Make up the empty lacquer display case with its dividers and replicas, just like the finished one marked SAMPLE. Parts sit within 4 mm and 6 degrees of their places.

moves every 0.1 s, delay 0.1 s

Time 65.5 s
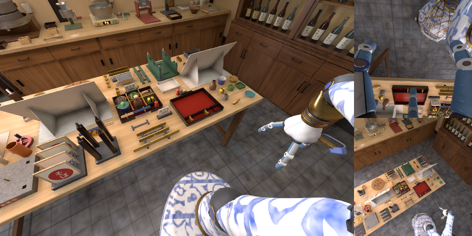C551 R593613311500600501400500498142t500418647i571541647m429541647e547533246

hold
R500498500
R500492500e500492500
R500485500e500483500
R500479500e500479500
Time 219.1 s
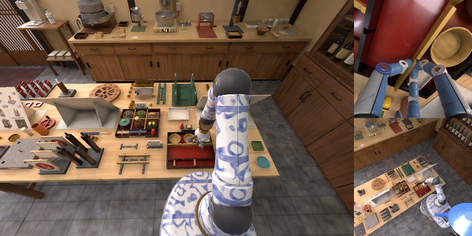C551 R535696359497600499498501600000t500490646i504505645m494505645e536559326

R500506500
R500507500
R500507500
R500504500
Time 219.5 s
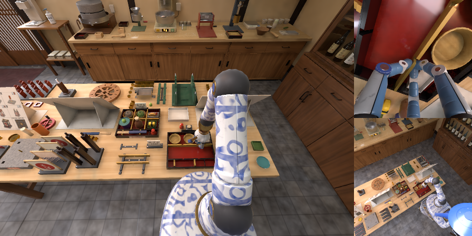C551 R535699359497600499498501600000t500490646i504505645m494505644e536561328

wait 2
Rt500517491i481487485m519488486
R500502501t500501500i499500500m501500500
Rt500499500i501500500m499500500
Rt500499500i501501500m499501500
Rt500499499i501501499m499501499
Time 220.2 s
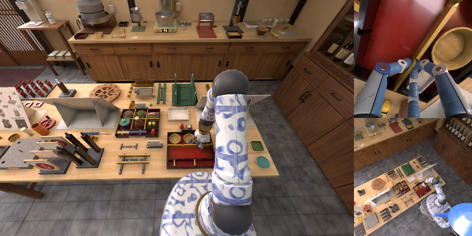C551 R535699359497600499498501600005t500487647i506507646m492507645e536561328

Rt500499499i501501499m499501499
Rt500496499i506502500m496501500
R500498500t500495500i507502501m495501502
R500491500i506501501m495501502
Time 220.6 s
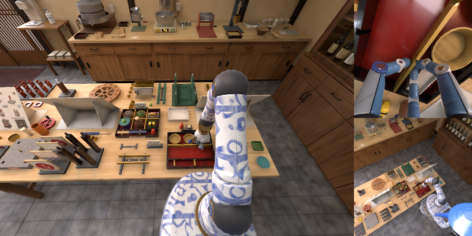C551 R535699359497600499498501600013t500483646i511508646m489508645e536561328

R500483500t500500501
R500480499i502500500
R500482500
R500489500m499500500
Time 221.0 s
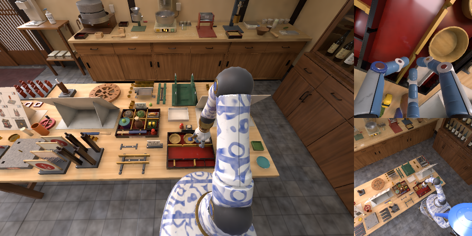C551 R535691359497600499498500600017t500483647i514509646m486508646e536556323

R500496500
hold
hold
R502492500t500495500i505502500m495503500
R506484500t500494500i506503500
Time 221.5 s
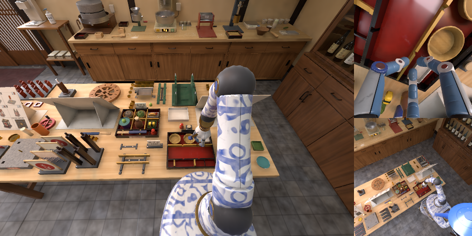C551 R535690359497600499497501600018t500483647i515509646m485508646e536554321

R521481501m495503500
R537482502500501500500
R550487503
R558492503500501499500
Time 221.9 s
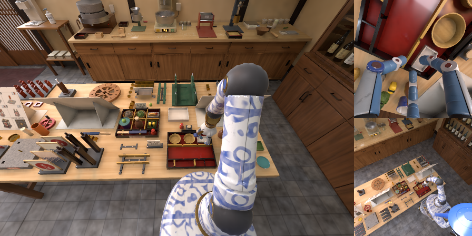C551 R547682360497600500498500600030t500477647i520512646m480511646e544550316

R561495503500502499500
R561498503500502499500
R561499503
R560500504500501499500
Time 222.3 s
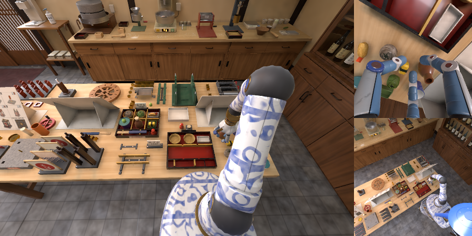C551 R574680362498600500500500600030t500477647i520512647m480512646e558553316

R560500503500502499500
R561500503
R559502503500501499500
R557504503500501498500
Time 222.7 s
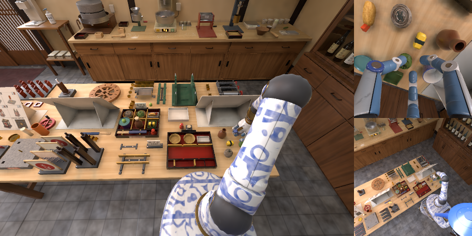C551 R601680363498600499502501600030t500477647i520512647m480512646e572560317

R555508503501502498500
R552513503
R542522503
R530529502
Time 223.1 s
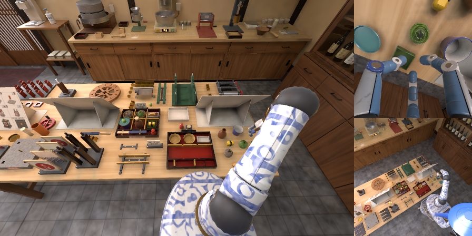C551 R625685365499600500504500600030t500477647i520512647m480512646e584573318

R516527501
R505521501
R499511501
hold
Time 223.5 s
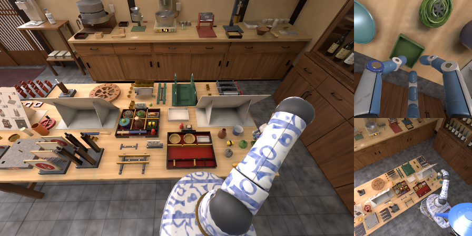C551 R631696365499600500504500600030t500477647i520512647m480512646e588581320

hold
hold
hold
R500501501
R500502503
